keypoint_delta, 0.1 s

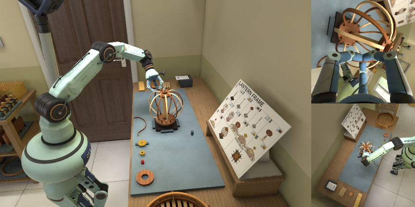R -13 614 1164, 31 70 -64, -10 -64 -76, 4, tips 0 -9 131, 6 2 131, -13 6 133. Base. Camera 851, -2 52 86, 100 5 0

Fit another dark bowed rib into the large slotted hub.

R500502499500497496501502503t500501499i498500499m503498498 B500500500
